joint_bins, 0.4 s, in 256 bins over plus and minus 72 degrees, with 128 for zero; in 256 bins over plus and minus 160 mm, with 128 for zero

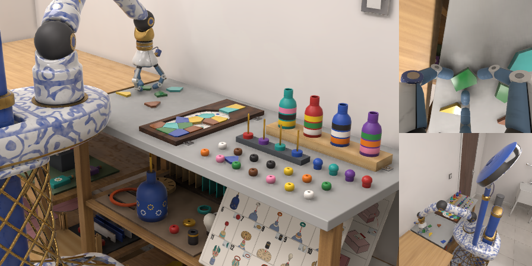R joints -39 56 -23 85 28 46 107, 547 220 5, -1 1 -100, -20 -98 0, 49, tips 0 -32 133, 28 16 133, -28 16 133. Torso joints 518. Base. Camera -849 -1551 708, 64 68 -36, 73 -69 0

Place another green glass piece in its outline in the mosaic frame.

128 129 128 128 128 127 128 77 128 132 128 125 126 128 131 126 128 128 128 128 128
